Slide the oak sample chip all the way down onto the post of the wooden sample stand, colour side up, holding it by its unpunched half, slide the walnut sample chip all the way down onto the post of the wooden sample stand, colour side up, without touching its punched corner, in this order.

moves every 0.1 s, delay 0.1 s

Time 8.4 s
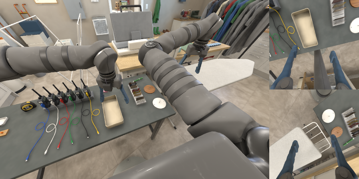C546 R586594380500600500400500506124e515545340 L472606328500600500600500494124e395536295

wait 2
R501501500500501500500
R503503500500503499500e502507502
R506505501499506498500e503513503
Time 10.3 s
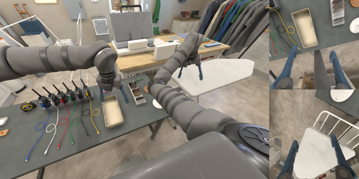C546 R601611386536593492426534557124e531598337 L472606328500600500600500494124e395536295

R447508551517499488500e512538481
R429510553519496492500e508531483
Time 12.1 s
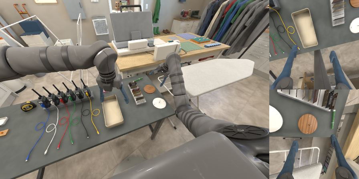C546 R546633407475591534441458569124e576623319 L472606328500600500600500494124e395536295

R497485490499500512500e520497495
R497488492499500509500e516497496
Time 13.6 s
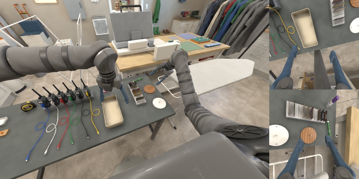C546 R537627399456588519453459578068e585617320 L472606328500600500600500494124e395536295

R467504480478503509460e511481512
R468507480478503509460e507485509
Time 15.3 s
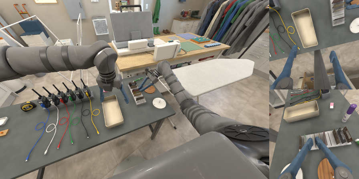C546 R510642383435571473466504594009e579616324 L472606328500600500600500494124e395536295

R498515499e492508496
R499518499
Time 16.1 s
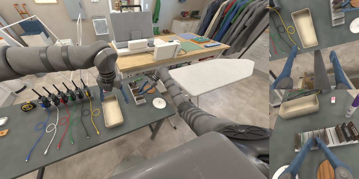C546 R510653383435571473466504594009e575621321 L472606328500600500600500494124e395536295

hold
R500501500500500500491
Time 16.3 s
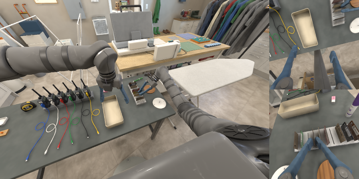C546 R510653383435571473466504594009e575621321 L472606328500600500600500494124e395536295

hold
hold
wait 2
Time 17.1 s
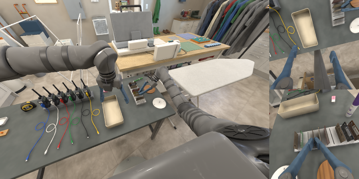C546 R510653383435571473466504594000e575621321 L472606328500600500600500494124e395536295

hold
R500490500
R500479501e504494505
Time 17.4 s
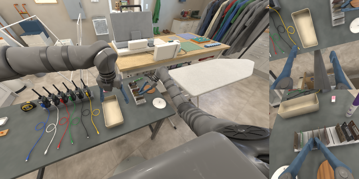C546 R509653382435571473466504594000e576621321 L472606328500600500600500494124e395536295

R500465502499501502500e508489508
R501457503496504504500e511487509
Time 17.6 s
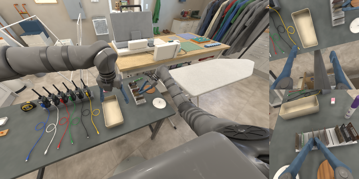C546 R509648383434571474466504594000e577619322 L472606328500600500600500494124e395536295

R503462503492508507500
R503472503489512509500
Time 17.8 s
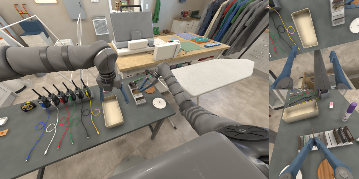C546 R510641383431568474470506595000e579617323 L472606328500600500600500494124e395536295

R504484503487515511500
R504489503487516512500
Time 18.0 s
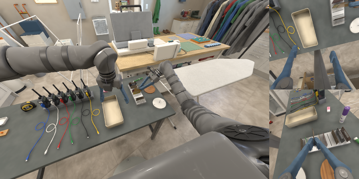C546 R510637384426562475477512597000e581617322 L472606328500600500600500494124e395536295

R505492504487516512500
R506494504487516512500e506514483
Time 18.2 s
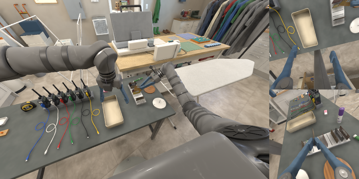C546 R511636384419555478485518597000e583619320 L472606328500600500600500494124e395536295

R505494504486516512500
R505495504486516512500e509513481
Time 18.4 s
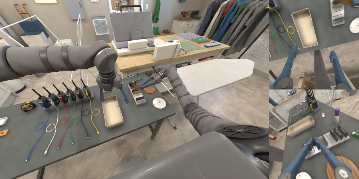C546 R512635385414547481492524597000e584621317 L472606328500600500600500494124e395536295

R505495504486516511500e515510480
R505495504487516511500
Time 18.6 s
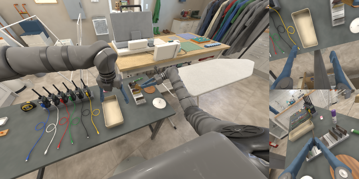C546 R513634386410540486499532595000e586623314 L472606328500600500600500494124e395536295

R505495504487517512500
R505496504487517512500e511514474
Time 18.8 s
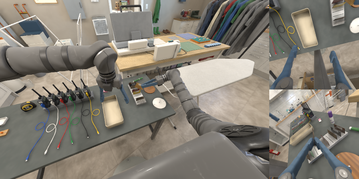C546 R513633386406534492506539592000e588625310 L472606328500600500600500494124e395536295

R506497504487517512500e513512473
R506498504487517511500e513512473
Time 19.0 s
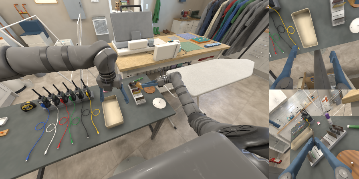C546 R514633387404527499512547588000e590627306 L472606328500600500600500494124e395536295

R506498504487517511500e513511472
R506498505487518511500e514510471
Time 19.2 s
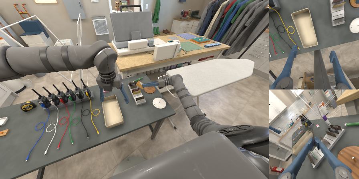C546 R515632387403521506517554583000e592629302 L472606328500600500600500494124e395536295

R506499505487518511500e516508471
R506500505488518511500e517506470
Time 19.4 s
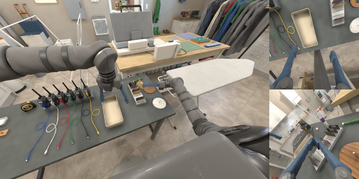C546 R516632388402516515522561576000e594630297 L472606328500600500600500494124e395536295

R506501504488518510500e517505470
R506501504488518510500e516503471
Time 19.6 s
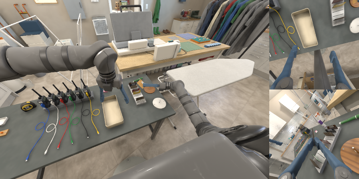C546 R517632389404512524525568569000e597631292 L472606328500600500600500494124e395536295

R506501504488518510500e516502472
R506502505488519510500e516500473
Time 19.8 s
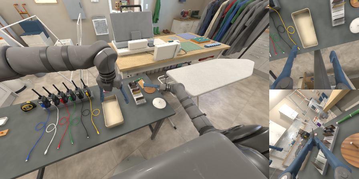C546 R518632390406509533528574561000e600631288 L472606328500600500600500494124e395536295

R507502505488519510500e517498475
R507503505488519510500e518496477
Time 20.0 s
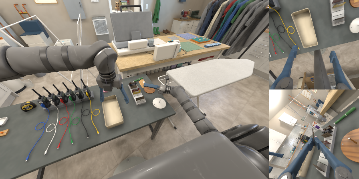C546 R519633391410506542530579553000e603631283 L472606328500600500600500494124e395536295

R507503504488519509500e519493480
R507504504488519509500e520490484
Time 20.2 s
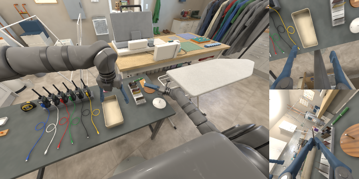C546 R520633392414505551531584544000e606630280 L472606328500600500600500494124e395536295

R507504504488519509500e521487488
R507504504488519509500e524482495
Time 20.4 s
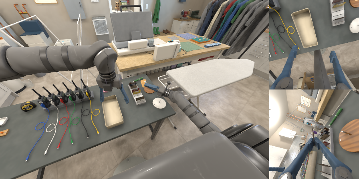C546 R521634392420504560531589535000e610628278 L472606328500600500600500494124e395536295

R506505504488519509500e527476503
R507505504488519509500
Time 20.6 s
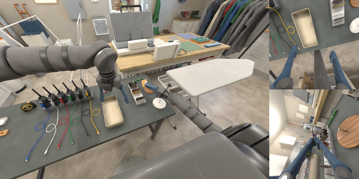C546 R522634393427505568529592525000e614625278 L472606328500600500600500494124e395536295

R508506504488519508500
R508506504487520508500
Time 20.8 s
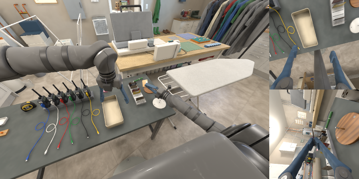C546 R523635393434506575527595516000e618620280 L472606328500600500600500494124e395536295

R508507504487520508500e509486513
R509508503487520508500e500498507
